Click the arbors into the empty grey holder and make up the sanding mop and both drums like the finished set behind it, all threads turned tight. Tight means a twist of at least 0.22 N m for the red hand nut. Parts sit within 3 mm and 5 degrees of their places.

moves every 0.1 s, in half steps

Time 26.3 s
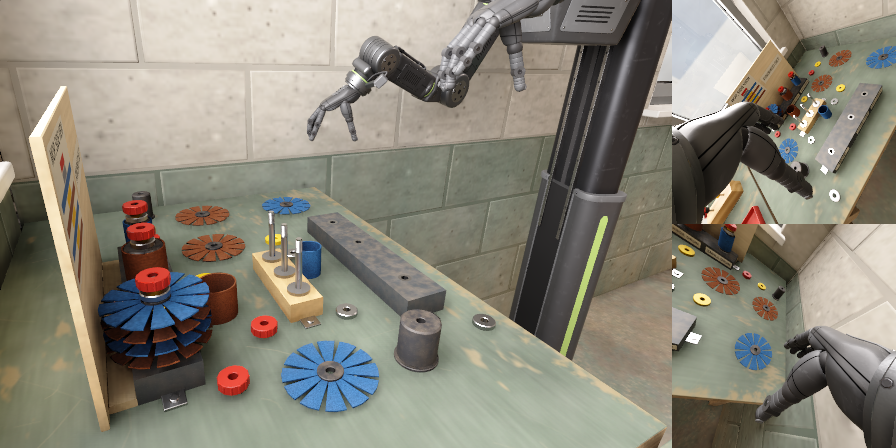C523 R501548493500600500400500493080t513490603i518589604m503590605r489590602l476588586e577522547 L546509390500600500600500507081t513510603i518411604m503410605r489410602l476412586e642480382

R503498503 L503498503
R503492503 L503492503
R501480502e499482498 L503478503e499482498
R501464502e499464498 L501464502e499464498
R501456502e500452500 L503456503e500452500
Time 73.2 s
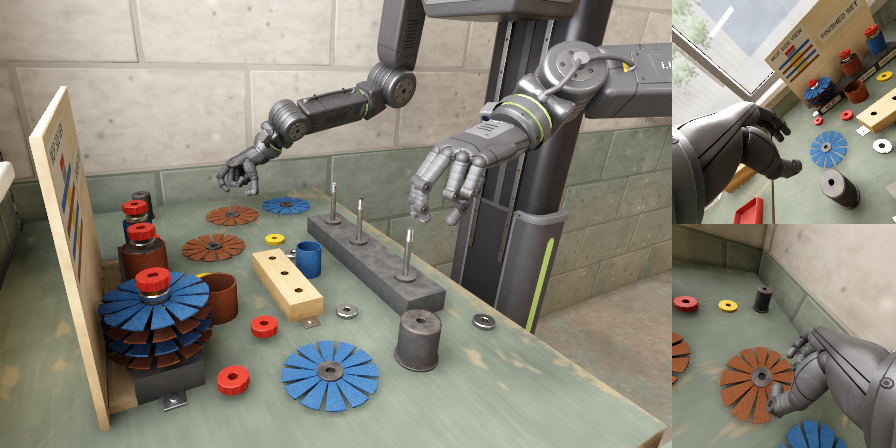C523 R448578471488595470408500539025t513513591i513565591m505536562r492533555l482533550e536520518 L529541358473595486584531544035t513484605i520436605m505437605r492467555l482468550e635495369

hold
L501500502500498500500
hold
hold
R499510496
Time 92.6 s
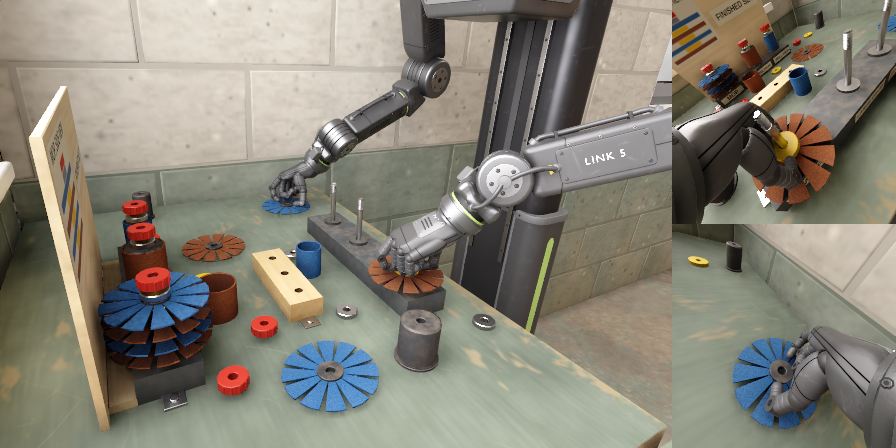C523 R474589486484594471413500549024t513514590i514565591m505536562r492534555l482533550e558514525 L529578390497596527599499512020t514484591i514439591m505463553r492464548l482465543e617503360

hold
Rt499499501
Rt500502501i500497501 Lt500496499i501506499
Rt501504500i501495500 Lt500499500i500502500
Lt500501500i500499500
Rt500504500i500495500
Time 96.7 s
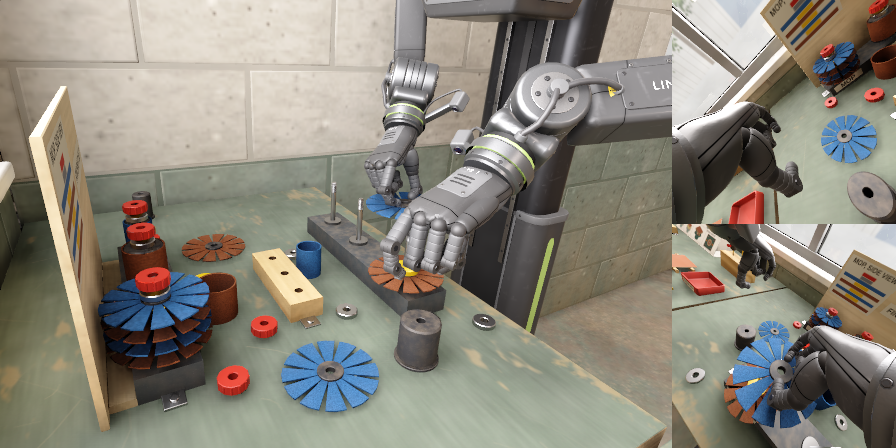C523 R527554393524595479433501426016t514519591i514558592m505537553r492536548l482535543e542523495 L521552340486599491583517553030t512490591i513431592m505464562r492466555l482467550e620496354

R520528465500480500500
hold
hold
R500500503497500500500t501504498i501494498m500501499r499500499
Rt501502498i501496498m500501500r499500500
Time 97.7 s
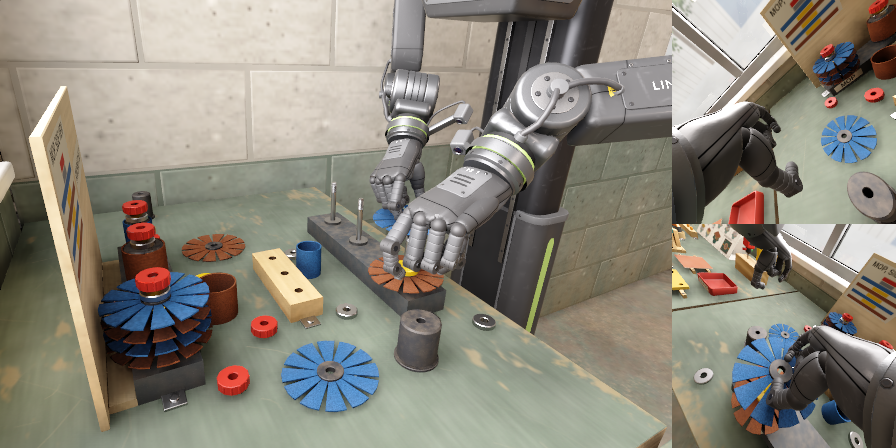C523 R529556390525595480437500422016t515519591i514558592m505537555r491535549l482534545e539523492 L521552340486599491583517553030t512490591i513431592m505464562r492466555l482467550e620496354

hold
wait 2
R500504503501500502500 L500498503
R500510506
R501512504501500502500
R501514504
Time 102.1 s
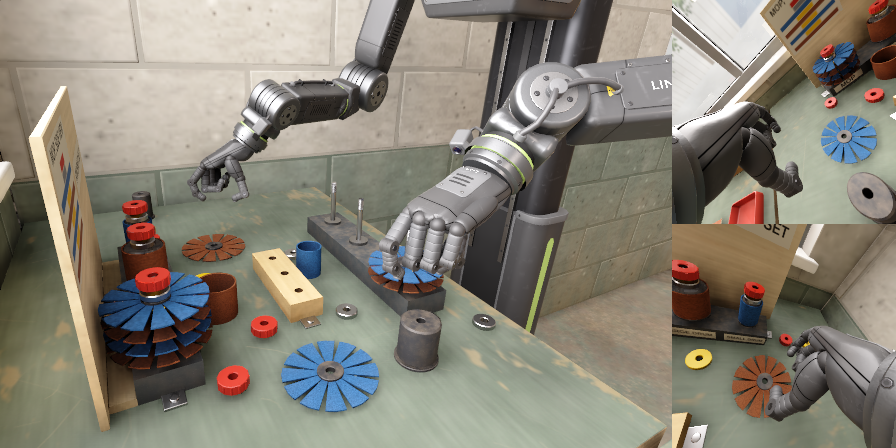C523 R447566430500596472400502508030t513510591i513569592m505537562r492534555l482533550e516520501 L521552340486599491583517553030t512490591i513431592m505464562r492466555l482467550e620496354

R383496560504540502500
R383498560504540502500
R383498557503542500500
R388498556501540502500
R402496549501534502500e437468467
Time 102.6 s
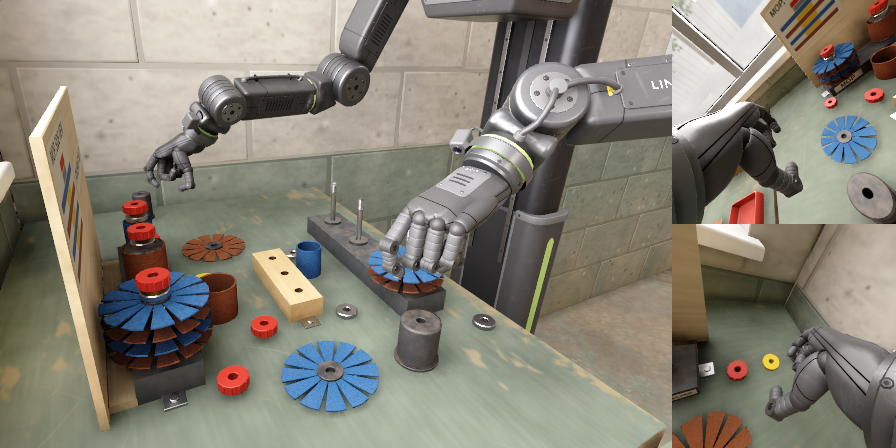C523 R420566443491596475408501538030t513510591i513569592m505537562r492534556l482533550e504516494 L521551340486599491583517553030t512490591i513431592m505464562r492466555l482467550e620496354

R423496539501528502500e442466478
R454496526e458476488
R479498513501508502500e479488494
hold
hold
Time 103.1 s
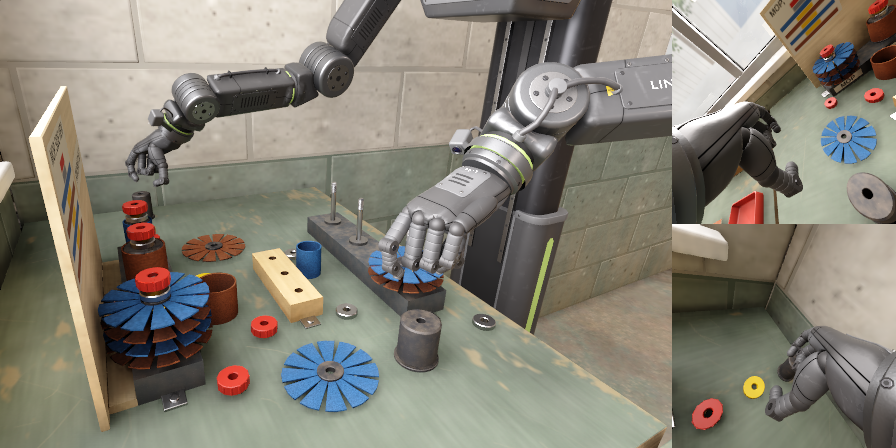C523 R409566448488597477413500550030t513510591i513569592m505537562r492534556l482533550e496511491 L521552340486599491583517553030t512490591i513431592m505464562r492466555l482467550e621496354

hold
L500500503
R501510502e499508498 L500510503e498512501
R503526503e499526498 L501526502e498528501
R503544503e499542498 L501542502e498544501
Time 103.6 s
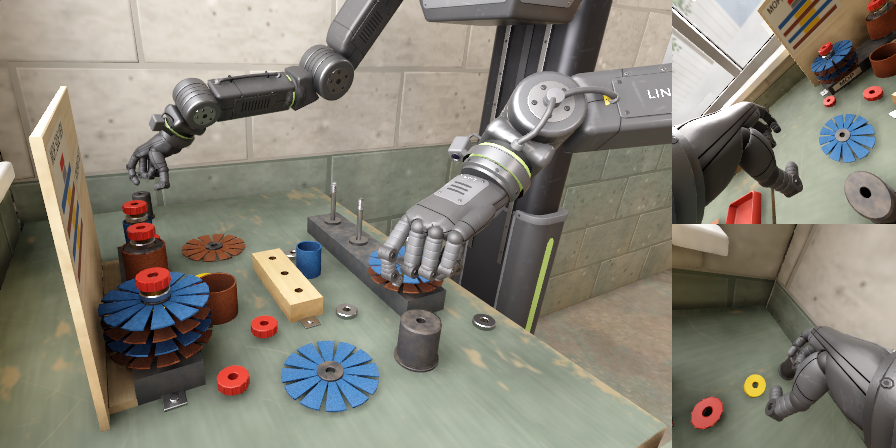C523 R409569448487597477413500550030t513510591i513569592m505537562r492534556l482533550e496513491 L521555340486599491583517553030t512490591i513431592m505464562r492466555l482467550e620498355

R501552502e500550497 L501552502e498552501
R501552502e497550497 L501552502e498554501
R501542502e499548498 L501544502e500548497
R501524502e498532501 Le500530497
L503508503
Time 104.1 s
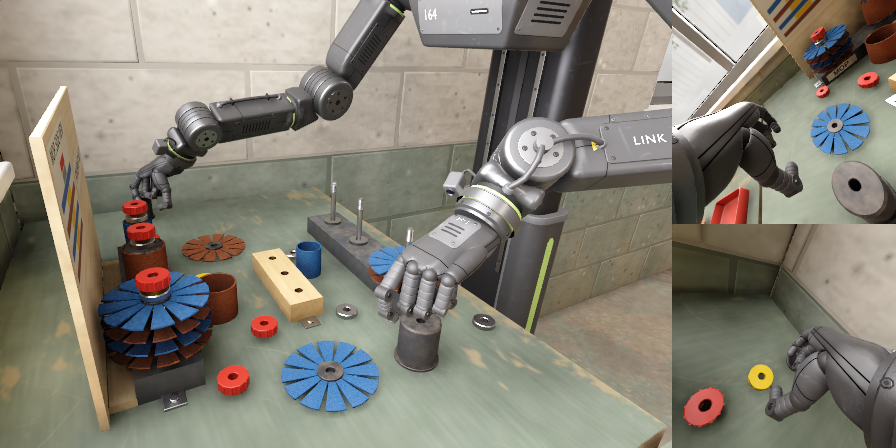C523 R409578448487597477413500550030t513510591i513569592m505537562r492534556l482533550e496524491 L521564340486599491583517553030t512490591i513431592m505464562r492466555l482467550e620508355

hold
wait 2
R501500502
hold
R500510497
R499520493
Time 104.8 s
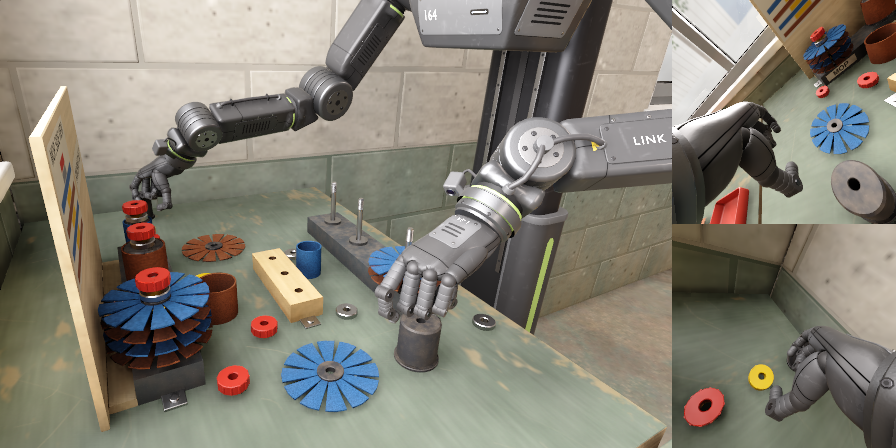C523 R409579448487597477413500549030t513510591i513569592m505537562r492534556l482533550e496524491 L521564340486599491583517553030t512490591i513431592m505464562r492466555l482467550e621508355

R495536488
R493546485
R491544487
R495536488
R498526494
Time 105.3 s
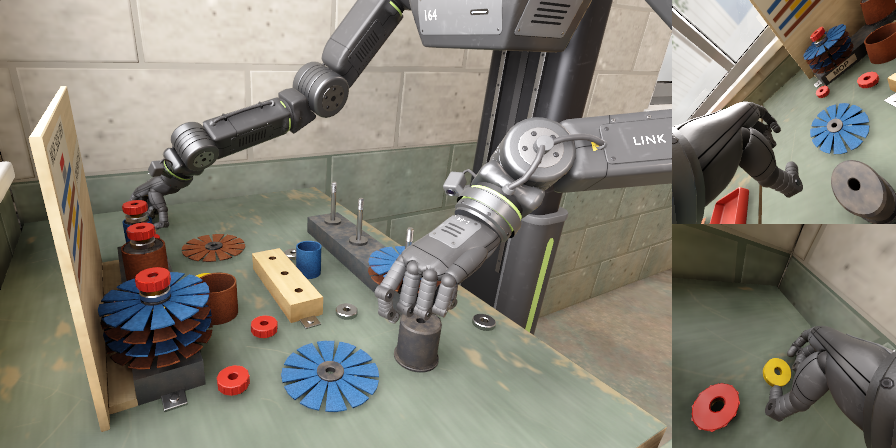C523 R408587445488597477413500550030t513510591i513569592m505537562r492534556l482533550e493521484 L521564340486599491583517553030t512490591i513431592m505464562r492466555l482467550e621508355

R500518497
R501510502
hold
hold
Rt500499500 L498500501
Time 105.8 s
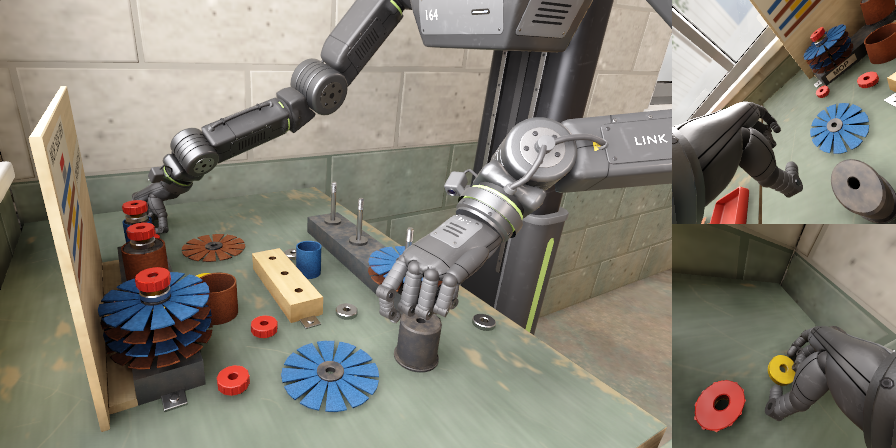C523 R408590444488597477413500549029t513511591i513569592m505537562r492534556l482533550e492520482 L521564340486599491583517553030t512490591i513431592m505464562r492466555l482467550e620508355

hold
Rt501501500i500498500
Rt501505500i500495500
hold
Rt500505500i500495500
Rt500504500i501495500
Ri501495500
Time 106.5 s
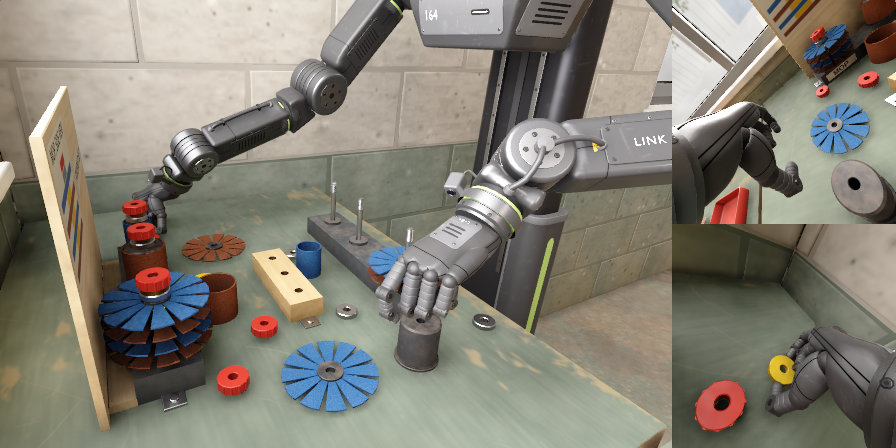C523 R408590444488597477413500549023t514514590i513564591m505537562r492534556l482533550e492520482 L521564340486599491583517553030t512490591i513431592m505464562r492466555l482467550e620508355

Ri501495500
Rt499500500i500498500r500500499
Rt499503500i500497499m500500498r500500498l500500499
Rt499506499i500495498m500500497l500500498
Rr500500497
R501496504t500507499i501493498m500500497l501500498
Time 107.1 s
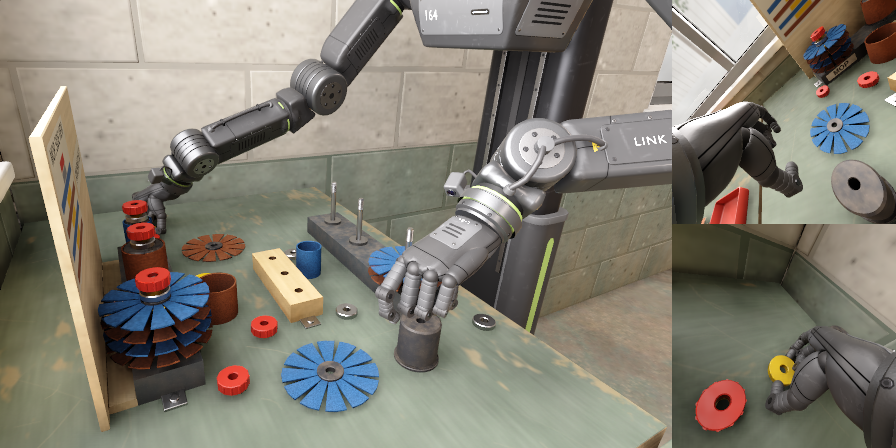C523 R408590444487597477413500549020t514516590i514561591m505537560r492534554l482533548e492520482 L521564340486599491583517553030t512490591i513431592m505464562r492466555l482467550e620508355

R501488504r500500498l501501498
R501486504t500505499m500500497r500500498
Rt500503499i500496499r500500498l500500498
Rt500502500i500496500m500500497r500500498l500500498
Rm500500499r500501498
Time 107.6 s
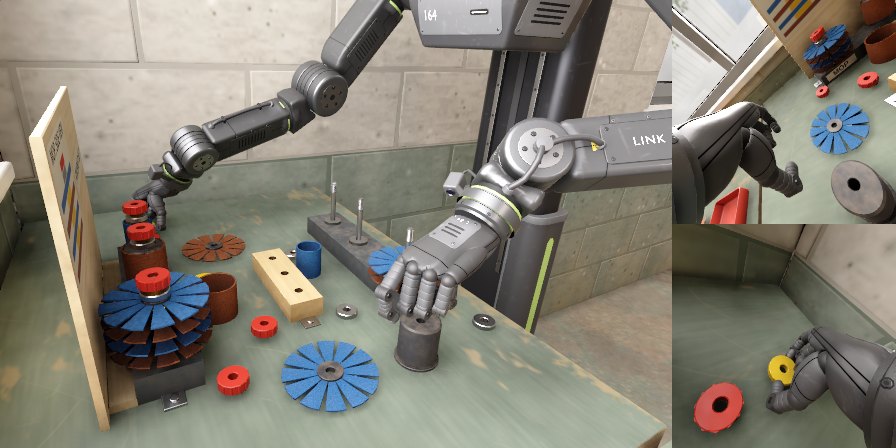C523 R408588444487597477413500549020t514516591i514561591m505537556r492534551l482533546e493521483 L521564340486599491583517553030t512490591i513431592m505464562r492466555l482467550e621508355

Rt500502499l500501499
Rr500501500l500501500
R501490502e497490497 L501490502e499492498
R501476502e497474497 L501476502e499476498
R501458502e497458500 L501458502e499460498
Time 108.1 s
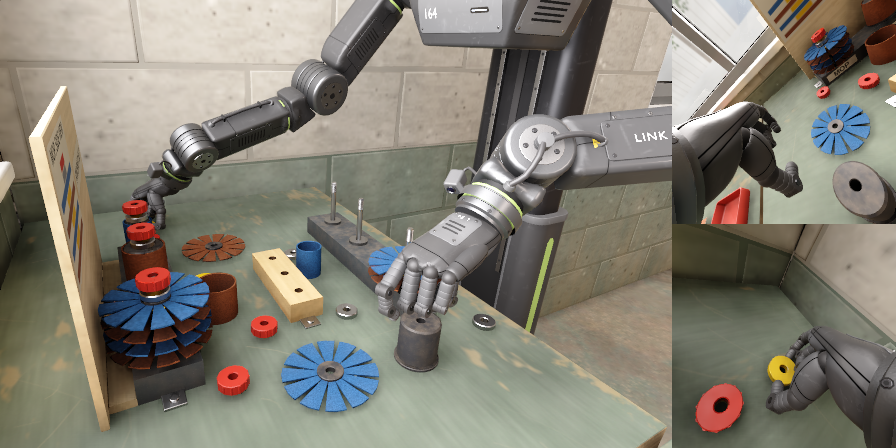C523 R407587444487597477413500549020t514516591i514561592m505537555r492535550l482534545e493519483 L521563340486599491583517553030t512490591i513431592m505464562r492466555l482467550e621507355

R501446502e498450501 L501446504e499450498
R501444502e500448500 L501442504e499448498
R503452503e499448496 L503452503e498452501
R503468503e498460494 L501470502e497468503
Re496478495
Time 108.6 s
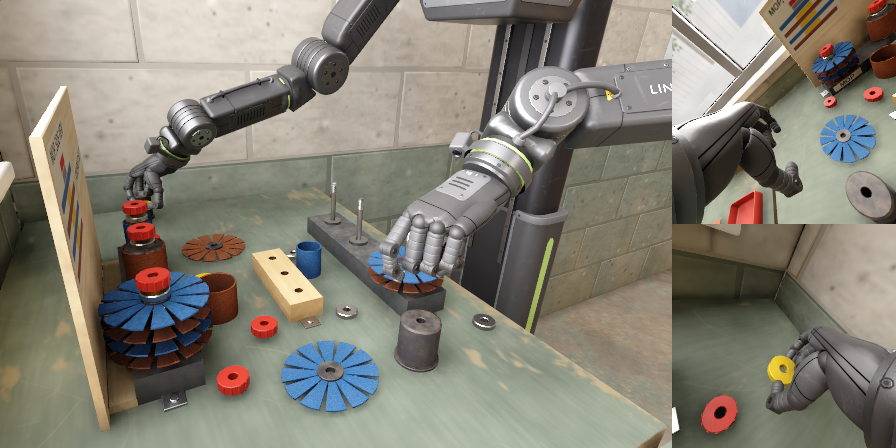C523 R408576444487597477413500549020t514516591i514561592m505537555r492535550l482534545e493509483 L521552340486599491583517553030t512490591i513431592m505464562r492466555l482467550e621496355

hold
hold
L501496502
hold
hold
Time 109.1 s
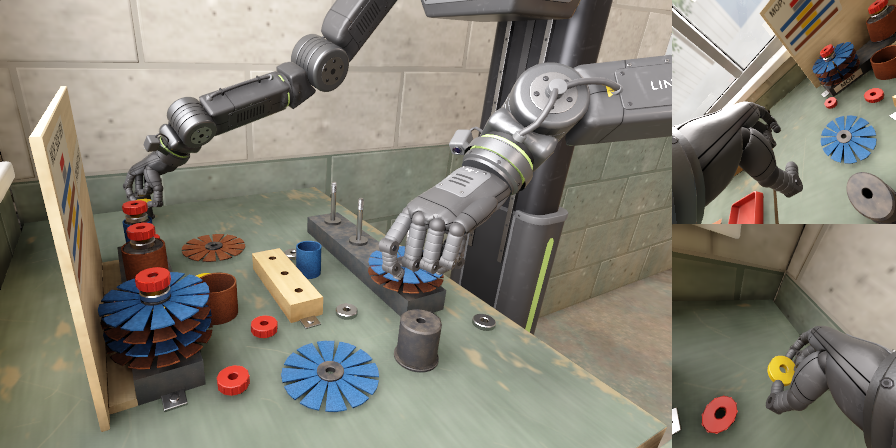C523 R408576444487597477413500549020t514516591i514561592m505537555r492535550l482534545e493508483 L521552340486599491583517553030t512490591i513431592m505464562r492466555l482467550e620496355

R507486499500494500500
R518464493500484500500
R544454484500470500500
R573458472500460500500i501495498m500500501
R594470462500454500500t500503500i501494498
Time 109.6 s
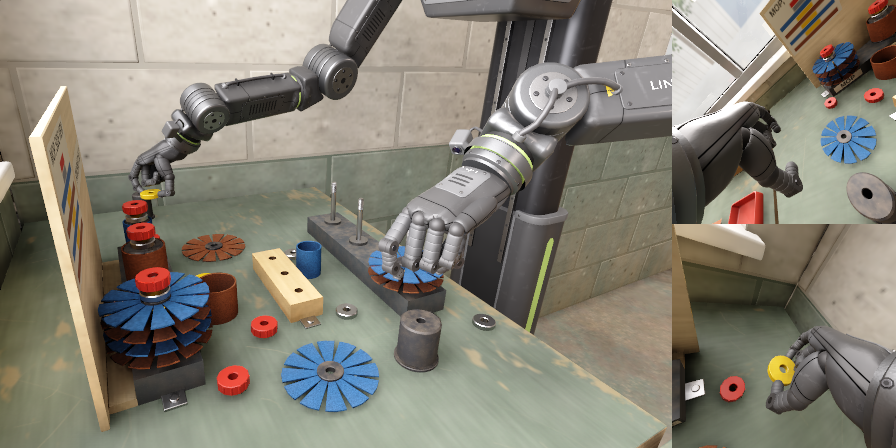C523 R416569440492597476406500533020t514516591i514561592m505537556r492535550l482534545e498512491 L521552340486599491583517553030t512490591i513431592m505464562r492466555l482467550e621496355

R603474457500452500500t500504499m500500499r500500499l500500499
R606478455499452498500i501493498r500501498
R606480455499452498500t500506498i501493497m500500498e534514550
R606480455499452498500i501492497m500501498l500501499e528510545
R606480455499452498500r499500499e522506542
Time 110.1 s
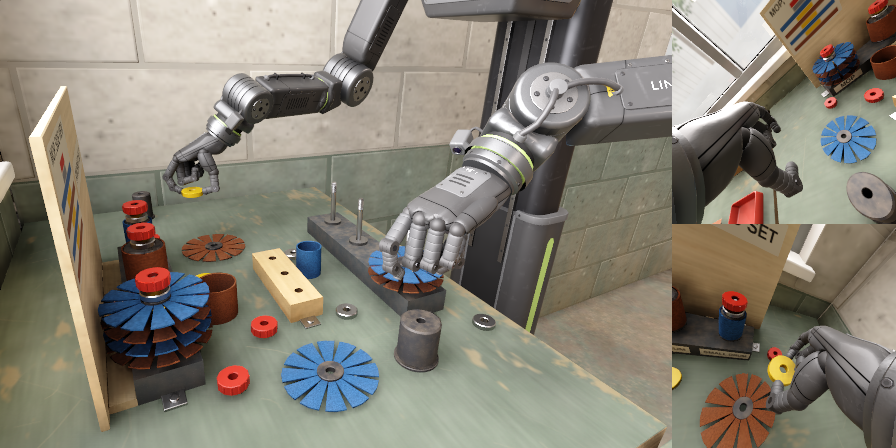C523 R439564430501597475400500497020t514516591i514561591m505538554r492536548l482535543e508517502 L521552340486599491583517553030t512490591i513431592m505464562r492466555l482467550e620496355

R606478455499452498500t501506499e519504534
R606480455499452498500e515502530
R607480453499452498500e512500524
R606480455499452498500e507500518
R607478453499452498500e503500513
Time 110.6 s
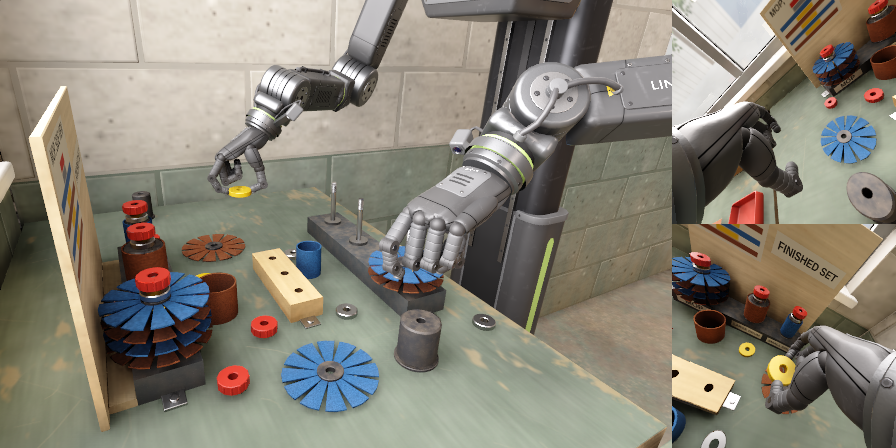C523 R463560420510597477408500462020t514516591i514561591m505538553r491536547l482535543e512518508 L521552340486599491583517553030t512490591i513431592m505464562r492466555l482467550e620496355

R606480455500452500500e501500507
R606480455500452500500e498498501
R606480455499452498500
R606478455499452498500
R606478455499452498500
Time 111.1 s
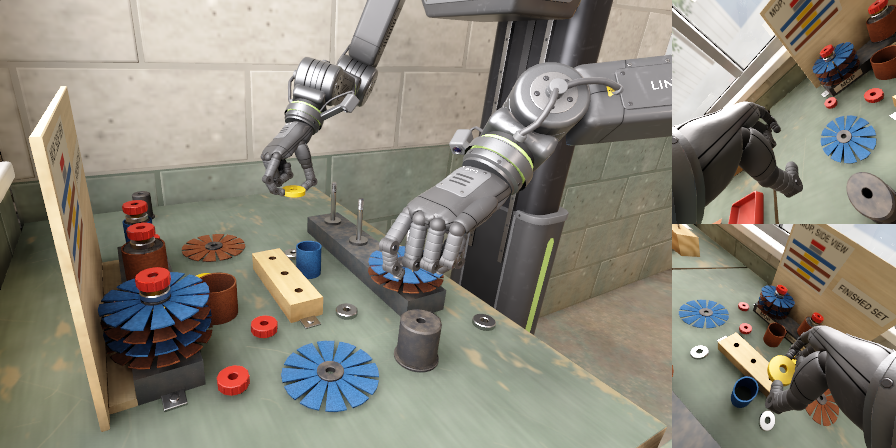C523 R487555409517597482427500431020t514516591i514561591m505538553r491536547l482535543e512518508 L521552340486599491583517553030t512490591i513431592m505464562r492466555l482467550e620496355

R606480455499452498500
R605484453499452498500
R606490452499452498500
R607498453500452500500
R607506453500452500500
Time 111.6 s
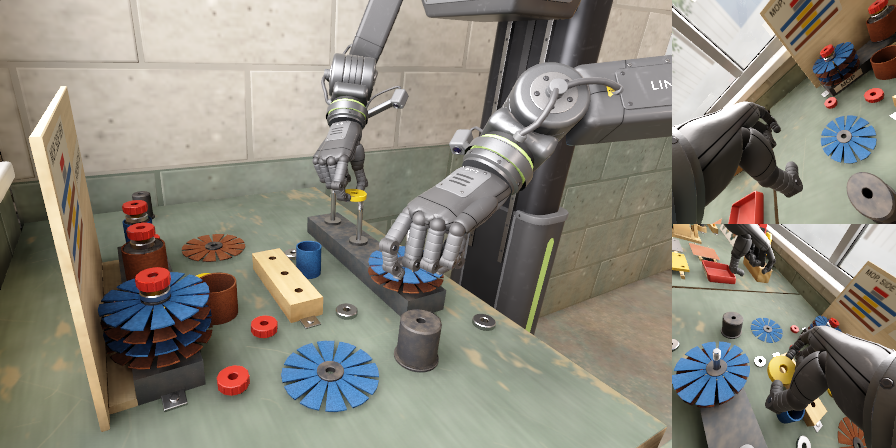C523 R510553398523597489457500410020t514516591i514561591m505538553r491536547l482535543e512519501 L521552340486599491583517553030t512490591i513431592m505464562r492466555l482467550e620496355

R606514455500452500500
R597518457499456498500
R584522463499462498500
R559518476499474498500
R531512490
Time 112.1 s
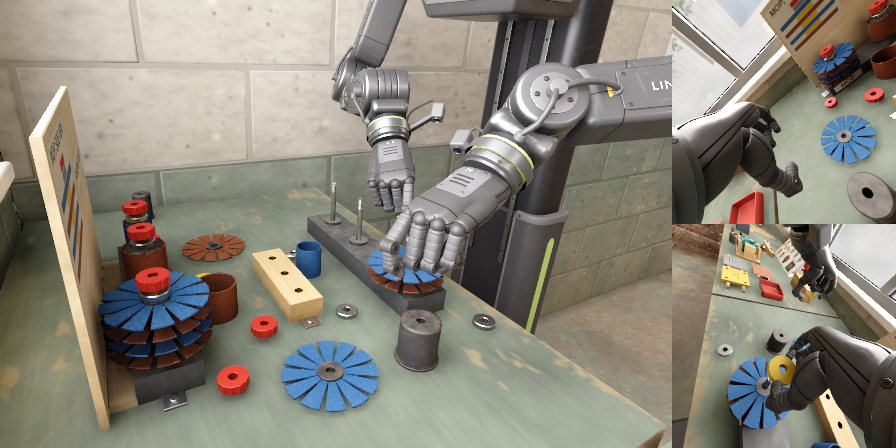C523 R529557390525597496484500401020t514516591i514561591m505538553r491536547l482535543e513519490 L521552340486599491583517553030t512490591i513431592m505464562r492466555l482467550e620496355

R510504499500494500500
Rt500504499i501495499
Rt499502499i500497499m500500501
Rm500499502r500500501l501499501
R500502500r500500502
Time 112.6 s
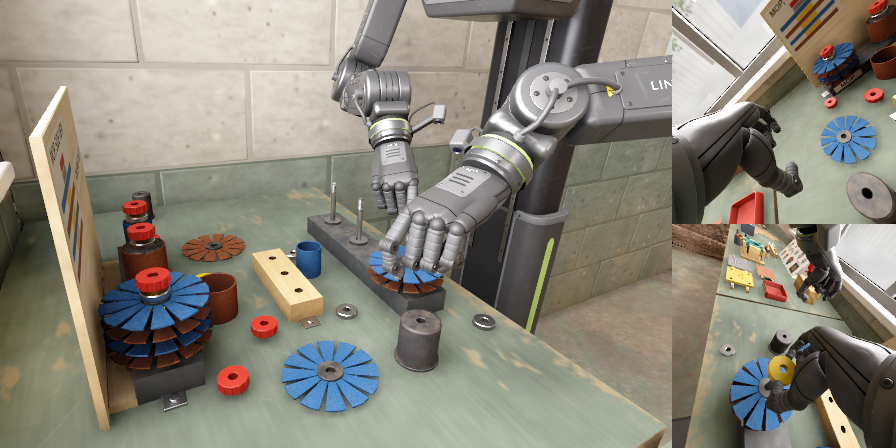C523 R529557390526597496486500401020t514516591i514561592m505537554r491536548l482535544e512519489 L521552340486599491583517553030t512490591i513431592m505464562r492466555l482467550e620496355

R499508498500500497500t500502499l501499502
R497512500
R498512501
R500512503
R501514502
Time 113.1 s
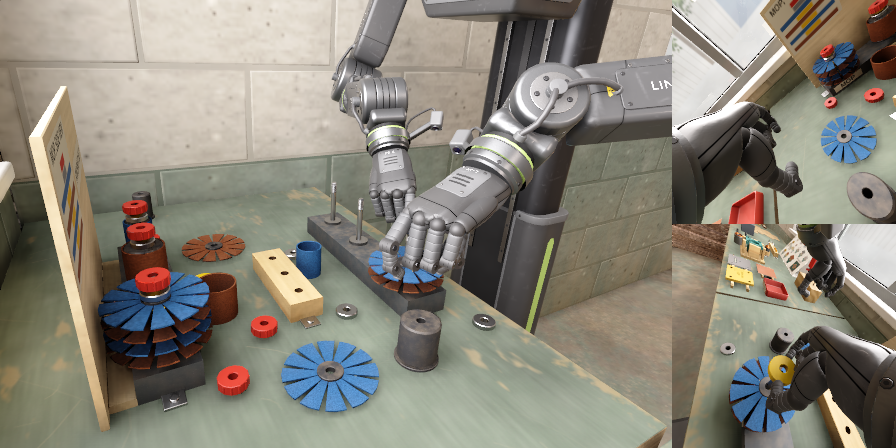C523 R529560390527596497486501401020t514516591i514561592m505537555r491536550l482534545e512519489 L521552340486599491583517553030t512490591i513431592m505464562r492466555l482467550e620496355

R501518502
R501522502
R500534503i501496499m500500501r500499500
R500548503t499503499i501495499
R501548502r500500499l500500499
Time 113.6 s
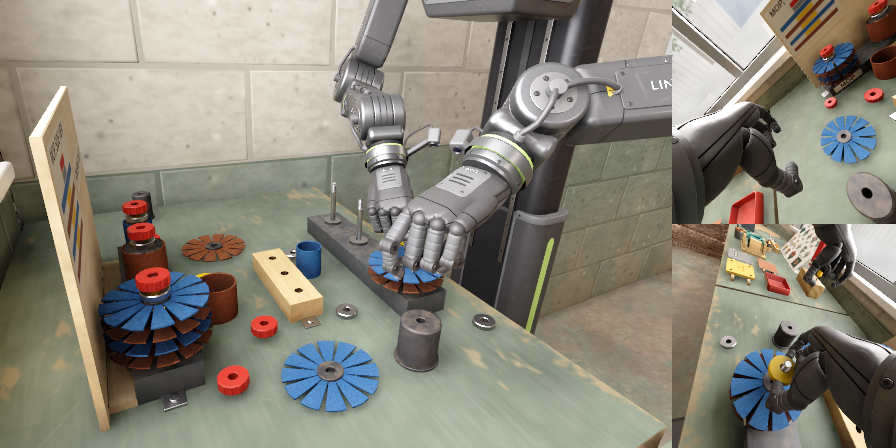C523 R529567390527596497486501401020t514516591i514561591m505537556r491535550l482534545e513519489 L521552340486599491583517553030t512490591i513431592m505464562r492466555l482467550e620496355

R501542502t499502499i500496499
R501534502t500503499
R501526502i500495499m500500499
R501516502i500497499r500500501l500500501
Rm501500500
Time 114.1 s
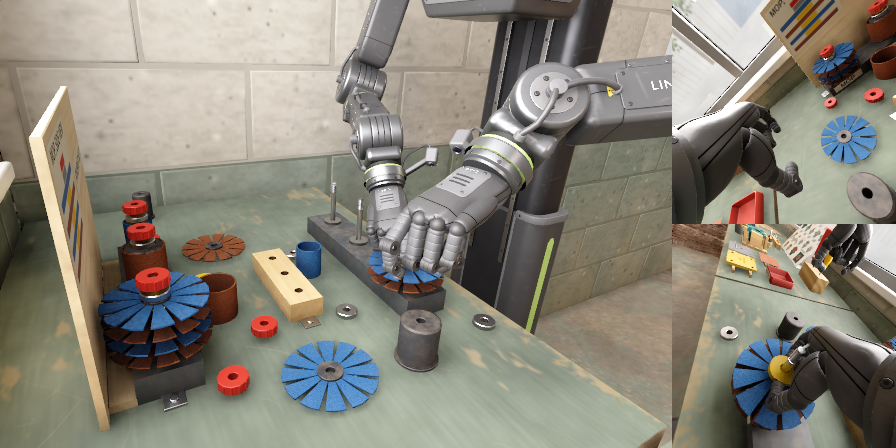C523 R529574390527596497486501401020t514516591i514561591m505537555r491535549l482534544e515519488 L521552340486599491583517553030t512490591i513431592m505464562r492466555l482467550e620496355

Rm500500501
Ri501496499
Rt500504499i501495499m500500499r500500499l501500499
Rl500500499
R501490502t500502500i500497500m500500499
R500478503t500499500i499500500m500500501r500500501l500500501e490498501
